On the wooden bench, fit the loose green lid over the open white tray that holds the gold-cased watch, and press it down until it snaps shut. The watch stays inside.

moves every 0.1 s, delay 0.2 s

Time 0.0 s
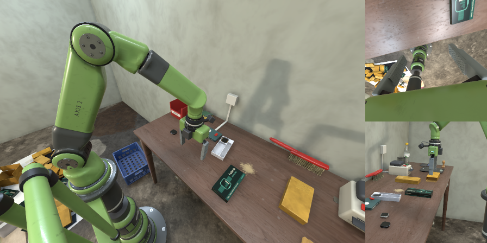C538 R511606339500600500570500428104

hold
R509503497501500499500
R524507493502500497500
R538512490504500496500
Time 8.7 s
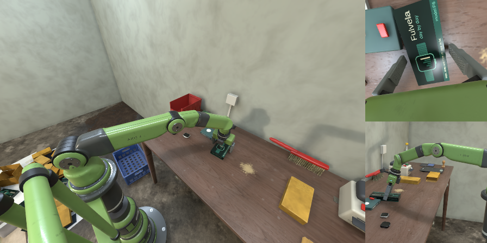C538 R563650384518596523579500439104

R487448494
R484458492
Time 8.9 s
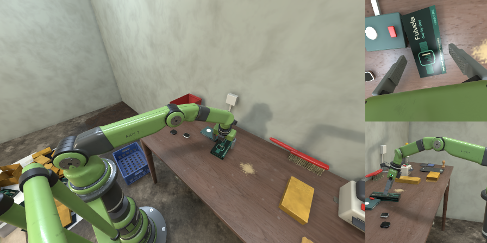C538 R562641384518596523579500439104

R488475494
hold
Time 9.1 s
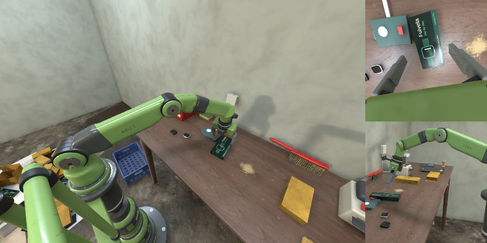C538 R559630382518596523579500439104

hold
hold
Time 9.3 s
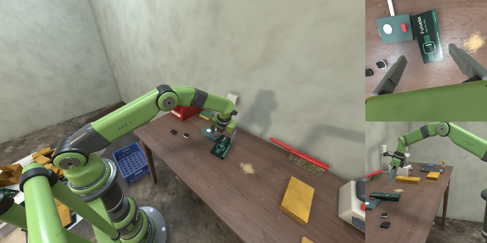C538 R557626381518596523579500439104

hold
hold
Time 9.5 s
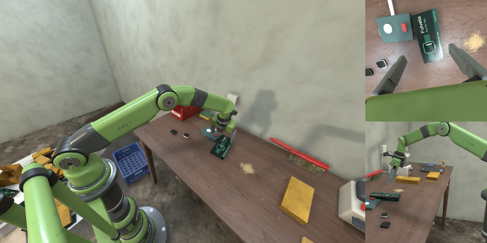C538 R557626381518596523579500439104

hold
hold
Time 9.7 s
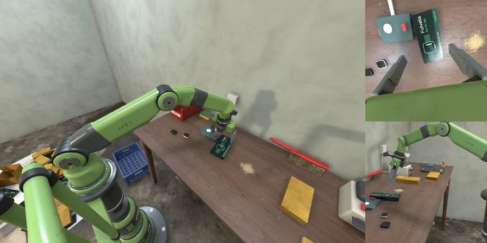C538 R557626381518596523579500439104

hold
hold
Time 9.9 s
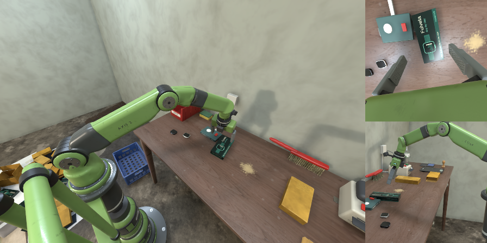C538 R557626381518596523579500439104

hold
hold
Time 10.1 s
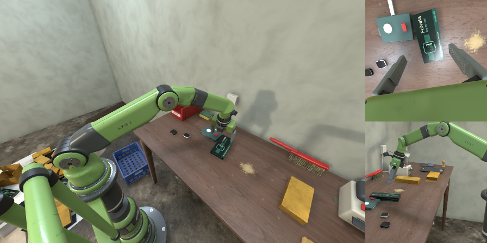C538 R557626381518596523579500439104

hold
hold
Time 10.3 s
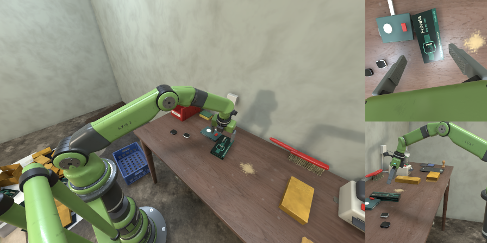C538 R557626381518596523579500439104

done
